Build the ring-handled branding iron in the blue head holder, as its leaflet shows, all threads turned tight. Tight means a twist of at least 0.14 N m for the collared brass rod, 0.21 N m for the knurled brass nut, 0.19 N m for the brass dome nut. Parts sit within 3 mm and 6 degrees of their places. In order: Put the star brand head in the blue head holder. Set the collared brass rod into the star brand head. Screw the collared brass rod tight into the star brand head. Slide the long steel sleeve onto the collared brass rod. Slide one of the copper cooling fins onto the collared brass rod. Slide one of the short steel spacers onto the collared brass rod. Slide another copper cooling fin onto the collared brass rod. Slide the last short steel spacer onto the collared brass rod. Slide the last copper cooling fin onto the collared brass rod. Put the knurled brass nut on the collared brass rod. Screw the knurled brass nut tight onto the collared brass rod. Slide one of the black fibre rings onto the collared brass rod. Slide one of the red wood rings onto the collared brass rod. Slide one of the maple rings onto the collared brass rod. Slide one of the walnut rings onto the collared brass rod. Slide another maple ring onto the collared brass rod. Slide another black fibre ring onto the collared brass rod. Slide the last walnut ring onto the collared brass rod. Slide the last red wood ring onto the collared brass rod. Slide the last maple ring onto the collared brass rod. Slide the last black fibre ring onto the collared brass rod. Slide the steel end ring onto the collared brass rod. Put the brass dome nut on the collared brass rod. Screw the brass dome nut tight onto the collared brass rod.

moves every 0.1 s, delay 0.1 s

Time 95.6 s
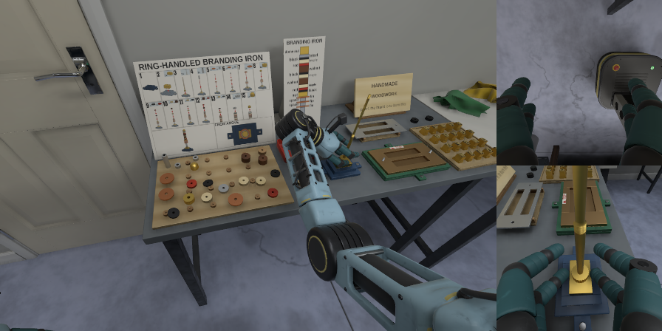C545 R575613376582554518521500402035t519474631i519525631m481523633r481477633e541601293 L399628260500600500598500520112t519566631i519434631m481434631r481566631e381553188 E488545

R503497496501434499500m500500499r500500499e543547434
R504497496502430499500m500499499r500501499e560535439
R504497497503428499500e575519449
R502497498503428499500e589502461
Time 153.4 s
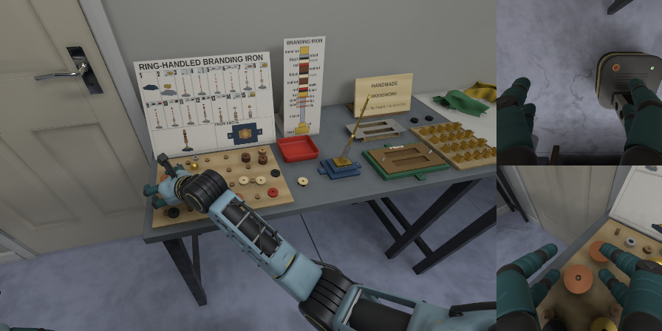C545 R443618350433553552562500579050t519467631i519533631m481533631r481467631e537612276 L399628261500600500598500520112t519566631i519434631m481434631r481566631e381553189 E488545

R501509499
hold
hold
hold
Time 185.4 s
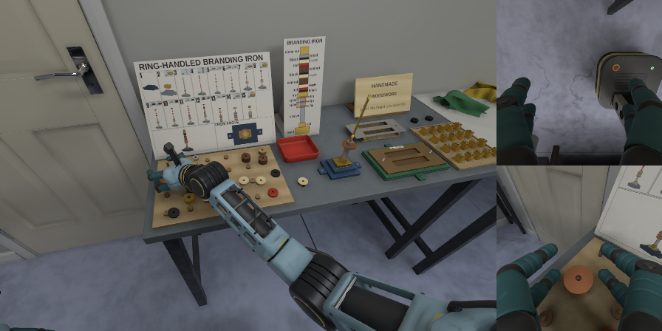C545 R440619364429544556562500579050t519467631i519533631m481533631r481467631e533608281 L399628260500600500598500520112t519566631i519434631m481434631r481566631e381553189 E488545

hold
hold
hold
Rt500505500i500495500m500495500r500505500
hold
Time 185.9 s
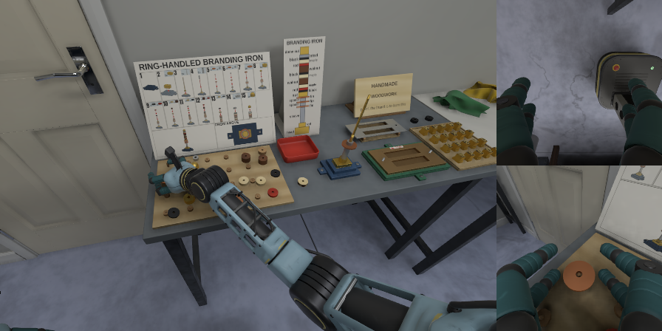C545 R440621364429544556562500579050t519467631i519533631m481533631r481467631e533608281 L399628260500600500598500520112t519566631i519434631m481434631r481566631e381553189 E488545

Rt500505500i500495500m500495500r500505500
Rt500504500i500496500m500495500r500505500
Rt500504499i500494499m500495499r500506499
Rt500511497i500484496m500485496r500517496
R501499499t500516495i500476492m500477493r500525492
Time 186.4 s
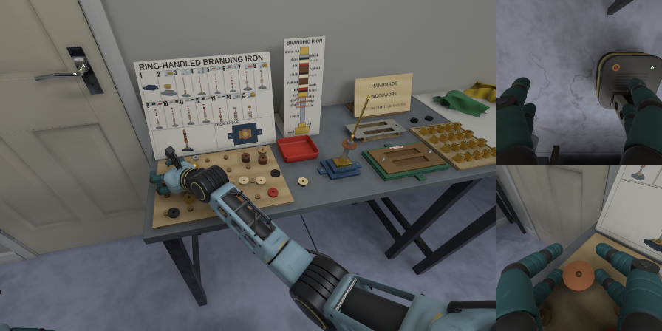C545 R440621364429544555562500579038t519473631i519527631m481527631r481471631e533608281 L399628261500600500598500520112t519566631i519434631m481434631r481566631e381553189 E488545

R501493499t500498501i500503501m500500501r500502500
R501486499r500502500
R501481499
R501482499r500503500
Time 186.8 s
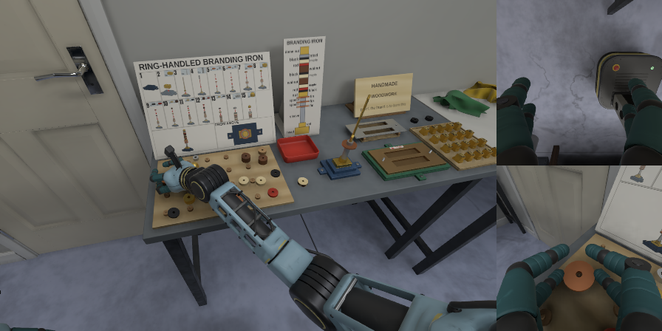C545 R440620363429544555562500579024t519478630i519519630m481527631r481473631e533608280 L399628260500600500598500520112t519566631i519434631m481434631r481566631e381553189 E488545

R501487499
R501493500m500497500r500504500
hold
Rm500497499r500504499
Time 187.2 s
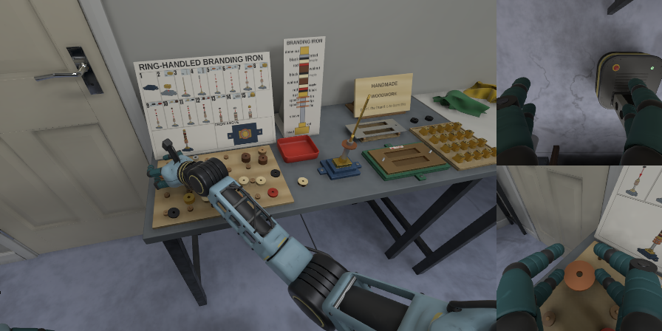C545 R440615364429544556562500579034t519475631i519525631m481528632r481473632e533607281 L399628260500600500598500520112t519566631i519434631m481434631r481566631e381553189 E488545

Rm500496499
Rr500504499
R501493499m500495499
R501481499r500504499
R508468500500501500500
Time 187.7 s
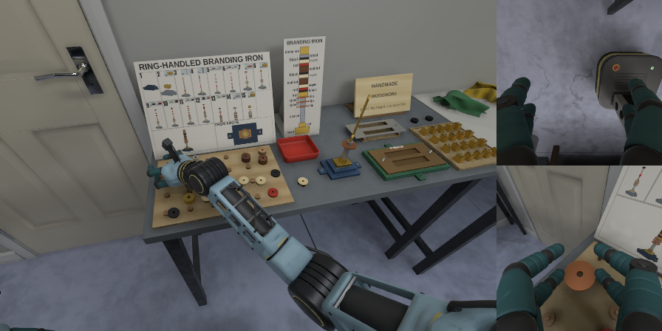C545 R440615364429544556562500579034t519475631i519525631m481527632r481474631e533607281 L399628260500600500598500520112t519566631i519434631m481434631r481566631e381553189 E488545

R520458501500502500500m500494499r500505499e507497508
R536457503500503500500e515501508
R549462504500504500500m500494499e523505506
R558468505500505500500m500494498e527508504
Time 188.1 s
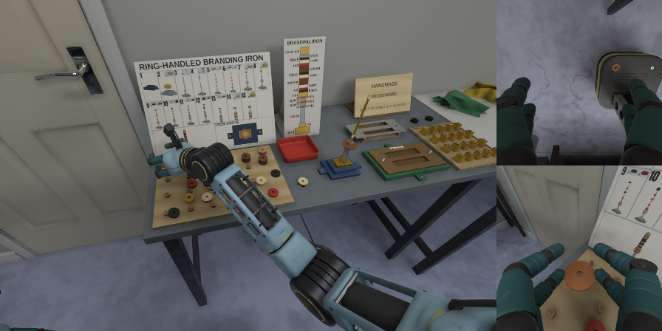C545 R445603364430544557563500577034t519475631i519525631m481527632r481474631e535607283 L399628260500600500598500520112t519566631i519434631m481434631r481566631e382553189 E488545

R562472506500505500500r500505498
R563474506500505500500m500493498r500506498
R564474506500505500500
R564474506501506500500
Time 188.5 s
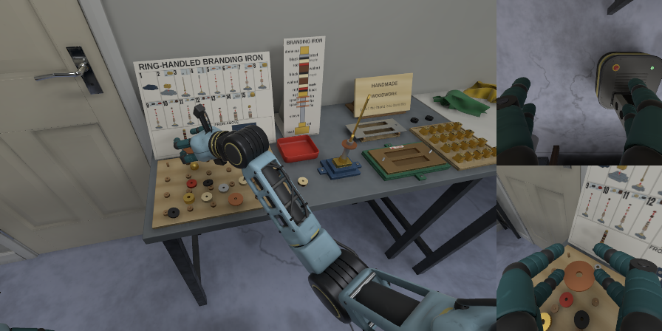C545 R462593366433544560567500574034t519475631i519525631m481526631r481473631e544609284 L399628260500600500598500520112t519566631i519434631m481434631r481566631e381553189 E488545

R564474506501506500500
R564474506500506499500r500507499
R564474507500505499500
R564473507500505499500m500493499
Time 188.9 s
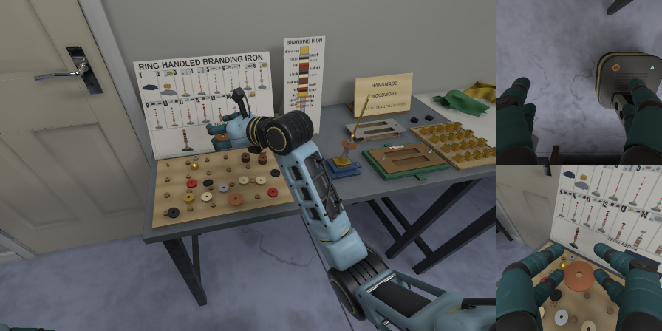C545 R486584368438544565572500569034t519475631i519525631m481526631r481473631e553610285 L399628260500600500598500520112t519566631i519434631m481434631r481566631e381553189 E488545

R565473506500506500500r500508499e529493508
R565473506500506500500
R564474506500506500500
R564474506500505500500m500492498r500508498
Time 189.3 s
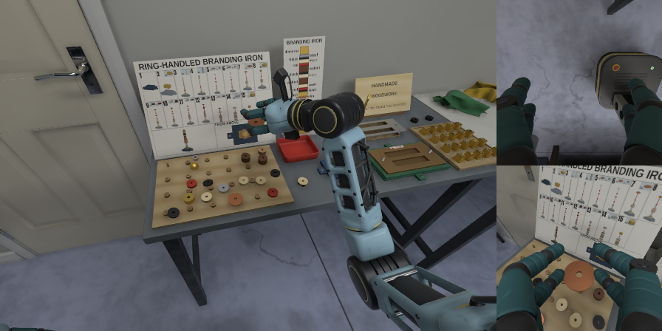C545 R508575370442544569576500565034t519475631i519525631m481526631r481474631e562608287 L399628260500600500598500520112t519566631i519434631m481434631r481566631e381553189 E488545

R564474506500506499500
R565473506501506499500
R564473506501506500500r500509498
R564473506501506500500
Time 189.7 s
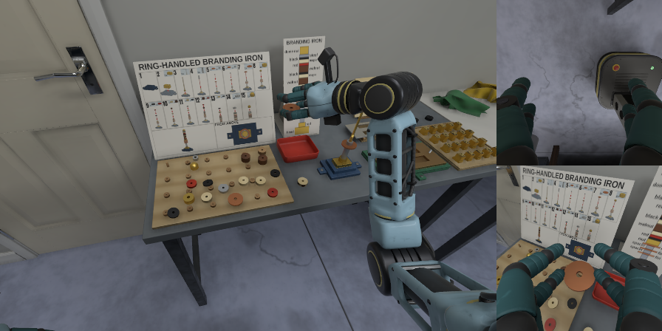C545 R529566372447544572580499560034t519475631i519525631m481526631r481474631e570604290 L399628260500600500598500520112t519566631i519434631m481434631r481566631e381553189 E488545

R564474506500506500500
R562476505500505500500m500491499
R558481505500504500500
R552488504m500491498
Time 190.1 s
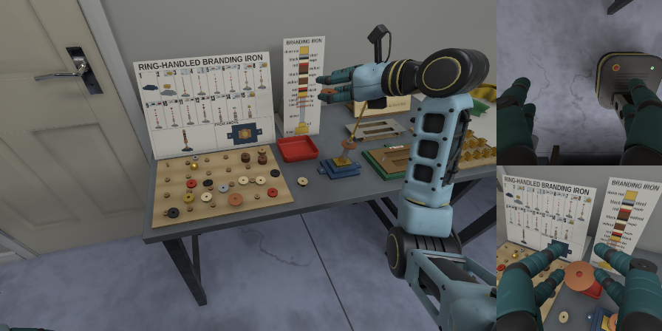C545 R550558374451544576584499555034t519475631i519525631m481526631r481474631e578598293 L399628260500600500598500520112t519566631i519434631m481434631r481566631e381553189 E488545

R546495504
R539500503r500510498
R534504503m500491498
R526507502
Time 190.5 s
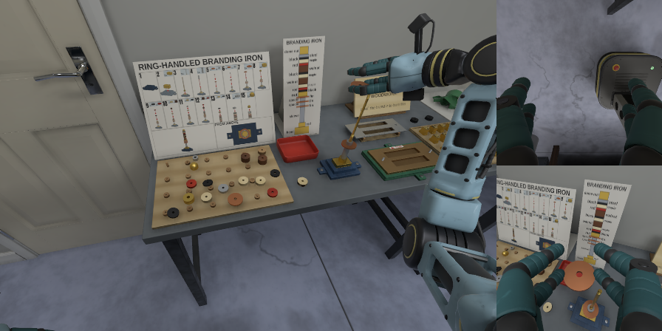C545 R567555376452543576585499553034t519475631i519525631m481526631r481474631e584595293 L399628260500600500598500520112t519566631i519434631m481434631r481566631e381553189 E488545

R516511500500501500500
R508510499
R503507499m500490497r500510497
Rr500511497
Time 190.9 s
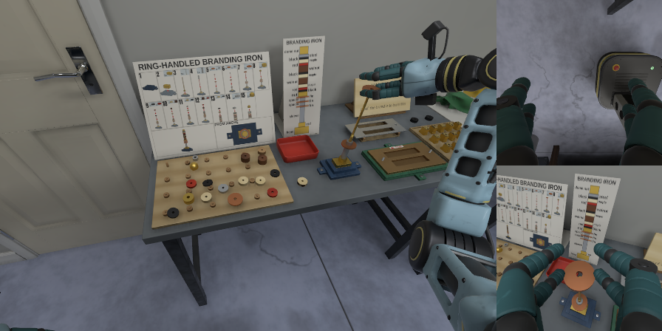C545 R574558377453543577585499553034t519475631i519525631m481526631r481474631e585596292 L399628260500600500598500520112t519566631i519434631m481434631r481566631e381553189 E488545

hold
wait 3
R499499499r500511497
Rm500489498
hold
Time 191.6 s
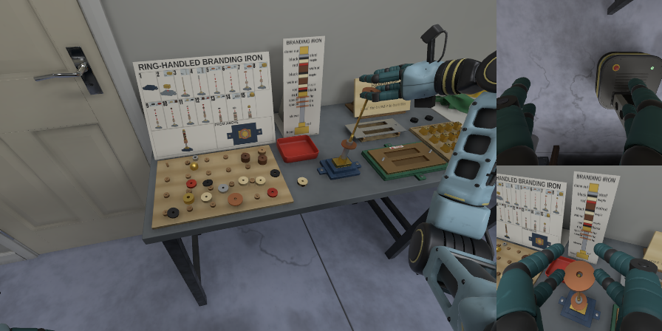C545 R574559377453543577585499552034t519475631i519525631m481526631r481474631e585596291 L399628260500600500598500520112t519566631i519434631m481434631r481566631e381553189 E488545

hold
R499501499r500511497
R499503500
R499505500m500488497
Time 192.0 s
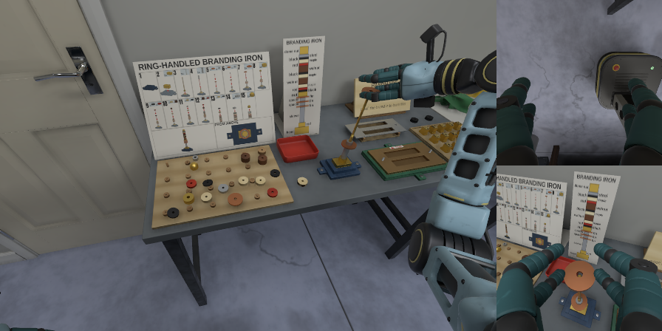C545 R573559377453543577585499552034t519475631i519525631m481526631r481474631e585596291 L399628260500600500598500520112t519566631i519434631m481434631r481566631e381553189 E488545

R500508499
R500516499r500512497
R501526499
R500539500
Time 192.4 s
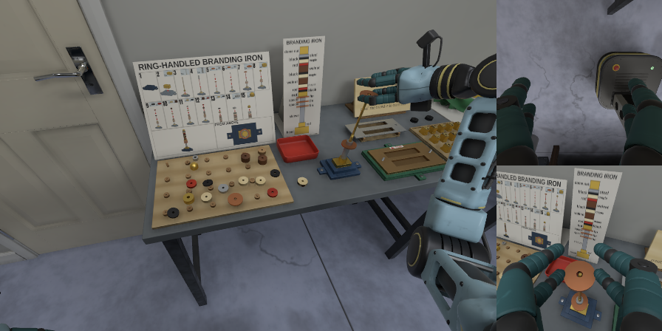C545 R573561377453543577585499553034t519475631i519525631m481526631r481474631e585598290 L399628260500600500598500520112t519566631i519434631m481434631r481566631e381553189 E488545

R500548499
R500553499m500487497
R500553499
R501546499
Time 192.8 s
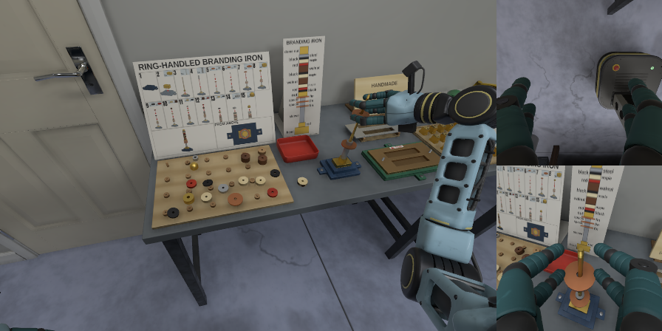C545 R573577377453543577585499553034t519475631i519525631m481526631r481474631e582606282 L399628260500600500598500520112t519566631i519434631m481434631r481566631e381553189 E488545

R501535499m500487496
R501521499
R500510499
hold
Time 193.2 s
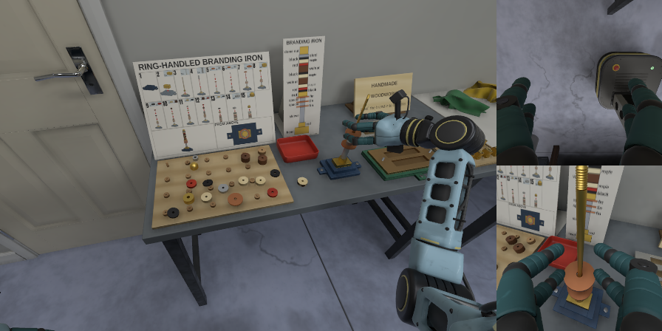C545 R573590377453543577585499553034t519475631i519525631m481526631r481474631e579611276 L399628260500600500598500520112t519566631i519434631m481434631r481566631e381553189 E488545

hold
hold
R500501499m500487497
R500502500
R500505500m500486497
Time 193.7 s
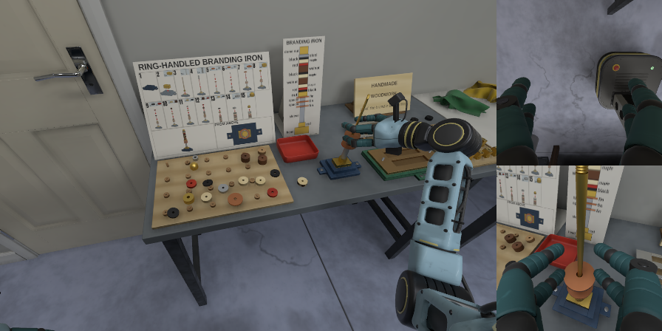C545 R573591377453544577585499552034t519475631i519525631m481526631r481474631e579611276 L399628260500600500598500520112t519566631i519434631m481434631r481566631e381553189 E488545

R500507500
R500511499
R500513499r500513498
R500510499m500486496r500513497
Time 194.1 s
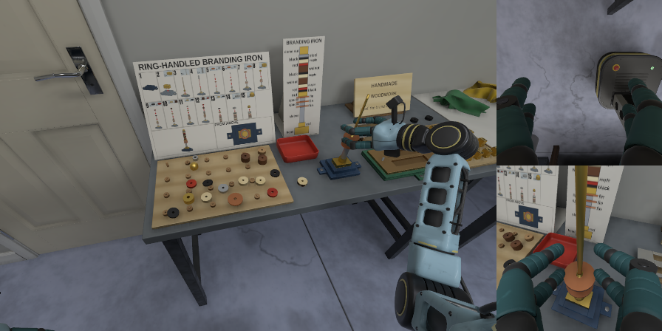C545 R573594377453544577585499552034t519475631i519525631m481526631r481474631e578612275 L399628261500600500598500520112t519566631i519434631m481434631r481566631e381553189 E488545

hold
hold
Rm500486496
R500500500
